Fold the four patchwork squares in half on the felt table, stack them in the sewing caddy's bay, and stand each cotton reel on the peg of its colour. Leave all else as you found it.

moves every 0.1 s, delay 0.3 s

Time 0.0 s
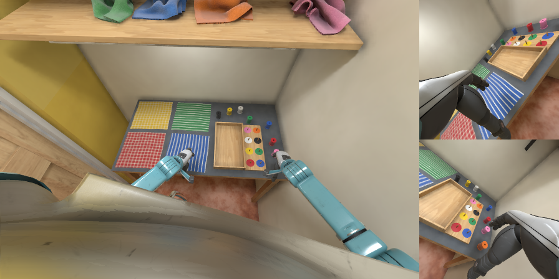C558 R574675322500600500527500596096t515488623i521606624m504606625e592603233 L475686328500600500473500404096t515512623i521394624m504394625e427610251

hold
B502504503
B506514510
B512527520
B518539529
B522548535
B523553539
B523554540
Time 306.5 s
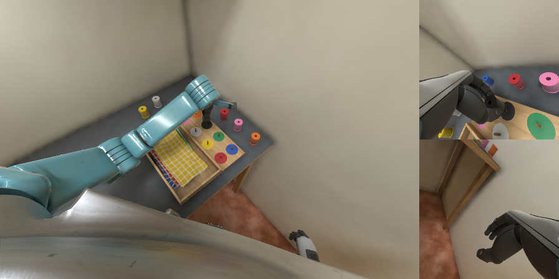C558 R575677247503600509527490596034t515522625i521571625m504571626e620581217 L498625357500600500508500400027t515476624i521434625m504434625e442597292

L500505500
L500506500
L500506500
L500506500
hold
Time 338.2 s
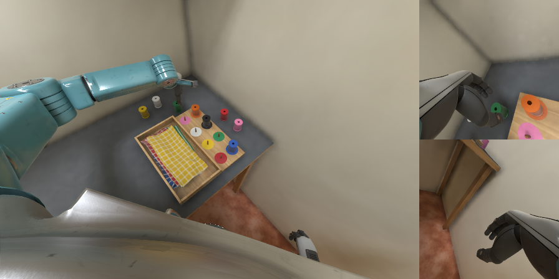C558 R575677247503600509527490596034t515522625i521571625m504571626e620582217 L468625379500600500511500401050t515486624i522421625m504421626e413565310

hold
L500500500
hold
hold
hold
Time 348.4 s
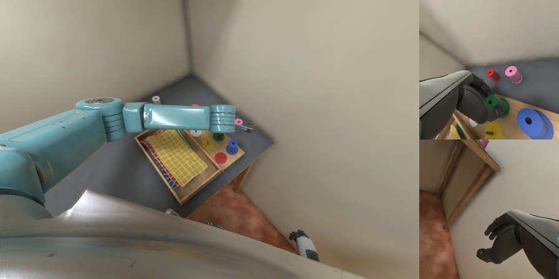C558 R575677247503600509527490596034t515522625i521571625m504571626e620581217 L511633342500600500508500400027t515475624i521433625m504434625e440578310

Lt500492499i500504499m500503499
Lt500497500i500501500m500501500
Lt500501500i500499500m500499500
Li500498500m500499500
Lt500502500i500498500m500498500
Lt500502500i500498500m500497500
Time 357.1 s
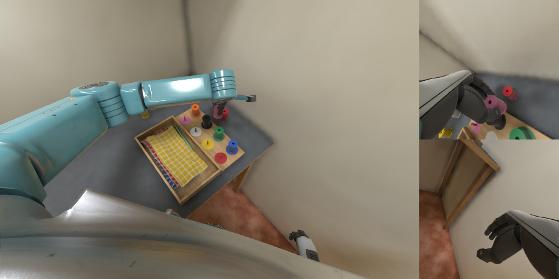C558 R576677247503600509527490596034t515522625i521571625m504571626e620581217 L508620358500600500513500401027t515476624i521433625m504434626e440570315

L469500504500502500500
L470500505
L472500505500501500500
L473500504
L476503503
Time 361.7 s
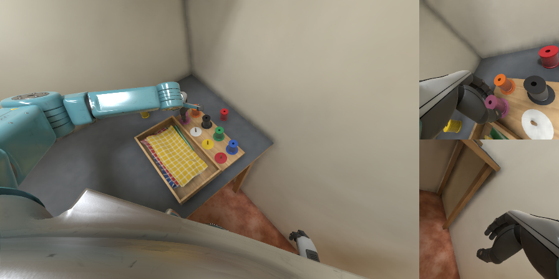C558 R575676246503600509527490596034t515522625i521571625m504571626e620581217 L475633362500600500508500400031t515478625i521431625m504432626e411570306

Li500494500
hold
hold
hold
hold
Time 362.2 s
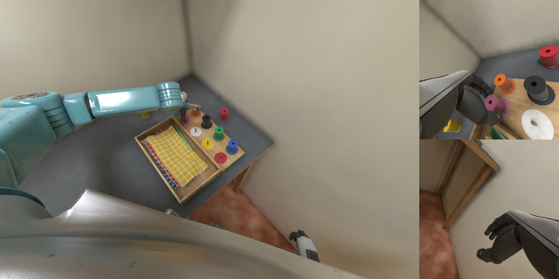C558 R575676246503600509527490596034t515522625i521571625m504571626e620581217 L475633362500600500508500400047t515484625i521422626m504422626e411570306

hold
L500498500
L500495500t500501500i500499500m500499500
L500490500
L499486501
L496481503i500499500
L491480506
L487486509
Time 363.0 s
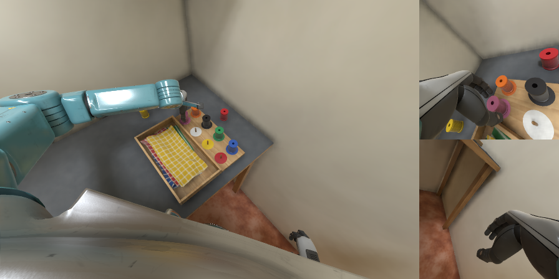C558 R575676246503600509527490596034t515522625i521571625m504571626e620581217 L475630362500600500508500400049t515485625i521422626m504421626e411570307

L484493512
L482497514e492491499
L481499515
L480500515500499500500
L479500515
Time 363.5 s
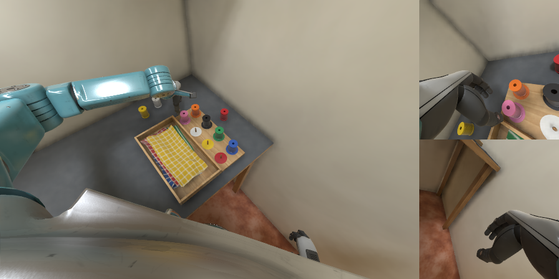C558 R575676246503600509527490596034t515522625i521571625m504571626e620581217 L469623367500600500508500400049t515485625i521421626m504421626e407566306

L478500516
L478500517500499500500
L478500516
L479500516501499500500
L479500516
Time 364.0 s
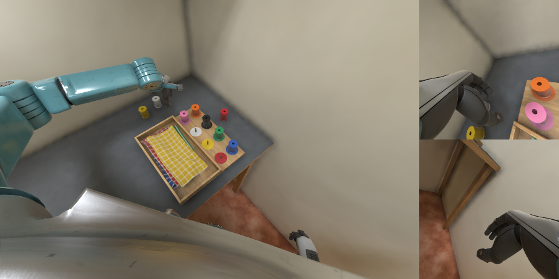C558 R575677247503600509527490596034t515522625i521571625m504571626e620581217 L458624375500600500509500400049t515485625i521421626m504421626e403563305

L479500515
L480502514
L483504513
L486508511
L489510508
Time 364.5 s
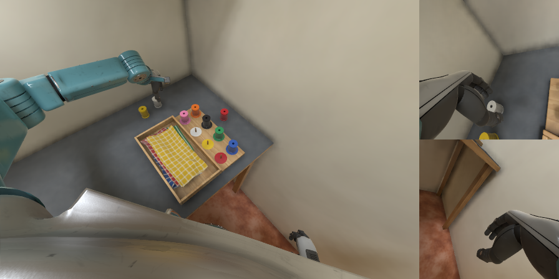C558 R575677247503600509527490596034t515522625i521571625m504571626e620581217 L447624383500600500510500401049t515485625i521421626m504421626e401561304

L492508505e502499502
L495505503
L498502502
hold
hold
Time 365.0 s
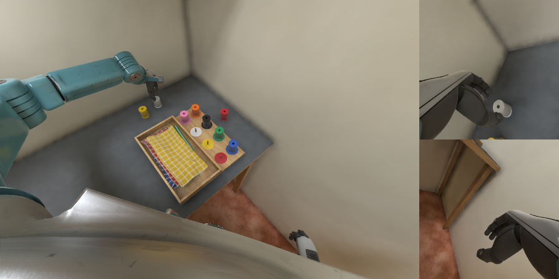C558 R576677247503600509527490596034t515522625i521571625m504571626e620582217 L441628387500600500510500401049t515485625i521421626m504421626e401562305

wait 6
L500503500
L499507500
L499511500
L500513500
L501514500
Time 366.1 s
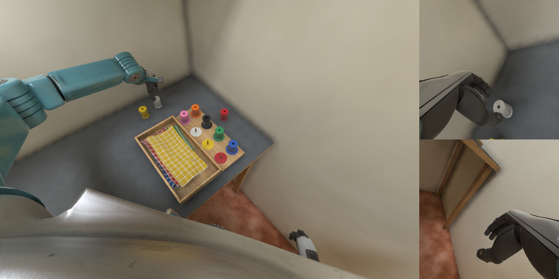C558 R575677247503600509527490596034t515522625i521571625m504571626e620582217 L440628388500600500510500401049t515485625i521421626m504421626e402562305

L500513500
L499511500
L500509500
hold
hold
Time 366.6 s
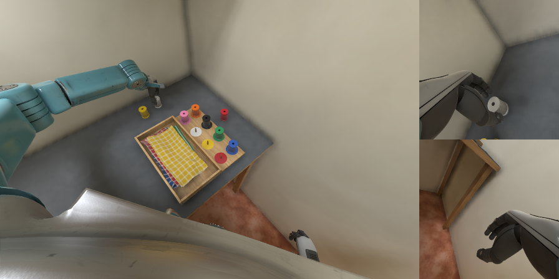C558 R575677247503600509527490596034t515522625i521571625m504571626e620582217 L440635388500600500510500401049t515485625i521421626m504421626e404564305

L500500500
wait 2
Lt500494500i500505500m500506500
hold
Li500505500m500506500
Lt500495500i500506500m500506500
Lt500495500i500506500m500506500
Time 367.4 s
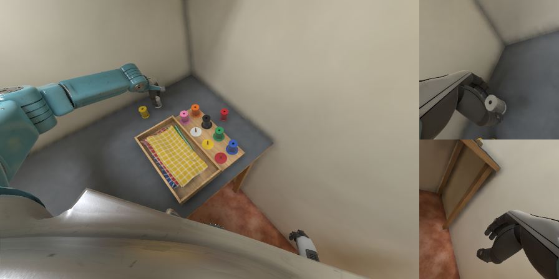C558 R575677247503600509527490596034t515522625i521571625m504571626e620582217 L440637388500600500510500401048t515484625i521422626m504422626e404566305

Lt500495500i500506500m500506500
Lt500495500i500506500m500506500
Lt500499500i500503500m500503500
Lt500495499i500503499m500502499
Lt500490497i500504498m500502498
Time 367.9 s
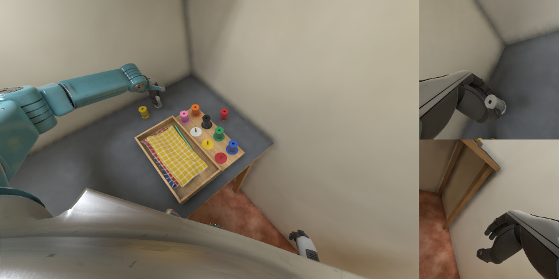C558 R575677247503600509527490596034t515522625i521571625m504571626e620582217 L440637388500600500510500401030t515477625i521431626m504432626e404566305

Lt501487497i500506498m500503498
hold
Li499507499m500505499
hold
hold
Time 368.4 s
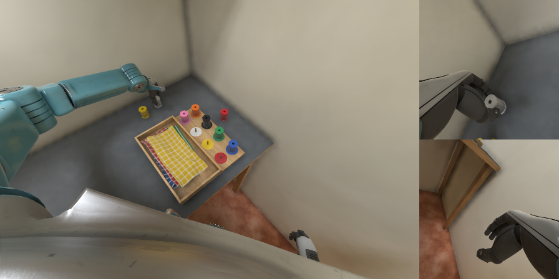C558 R575677247503600509527490596034t515522625i521571625m504571626e620582217 L440637388500600500510500401027t515475624i521432625m504433625e404566305

hold
L500498500
L500496500
L500491500
L501487500
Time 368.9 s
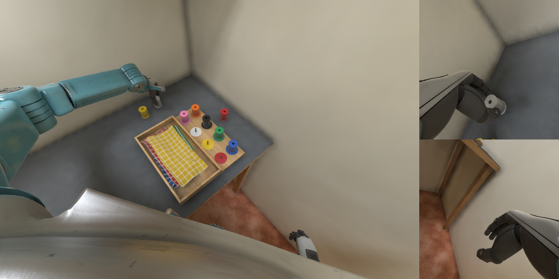C558 R575677247503600509527490596034t515522625i521571625m504571626e620582217 L440637388500600500510500401027t515475624i521432626m504434626e404566305

L501483499
L502480498
L504476496
L509474493
L512478490
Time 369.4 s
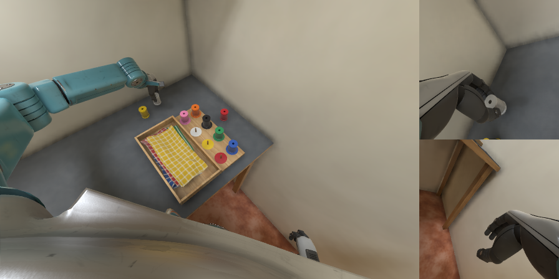C558 R575677247503600509527490596034t515522625i521571625m504571626e620582217 L441631387500600500510500401027t516475624i521432626m504434626e403564305

L514485488
L515492486e498495501
L517496485
L518499484
L520499483
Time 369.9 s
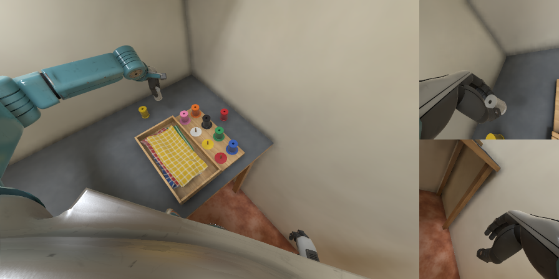C558 R575677247503600509527490596034t515522625i521571625m504571626e620582217 L446620383500600501510501401027t516475624i521432626m504434626e400560304

L521499482
L522499481499501500500
L523500480
L523500480
L523500480
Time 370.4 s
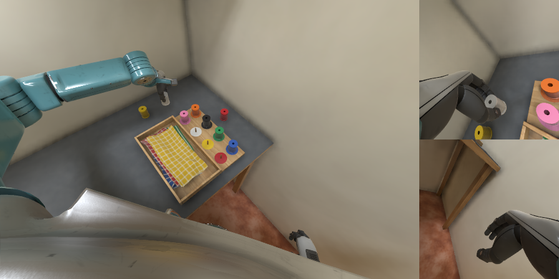C558 R575677247503600509527490596034t515522625i521571625m504571626e620581217 L456619374500600501510501401027t516475624i521432626m504434626e400560304

L524499479500501500500
L524499479t499489497
L524500480e512504506
L523500480
L522500481500501500500
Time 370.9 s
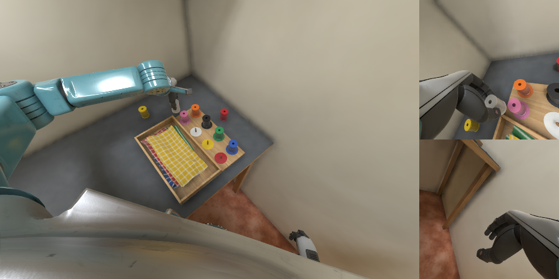C558 R575677247503600509527490596034t515522625i521571625m504571626e620581217 L468619363500600500509500400027t515475624i521432626m504434626e404563306

L521500482
L520501483
L518504485
L515507487
L511509489t502489498i500507498
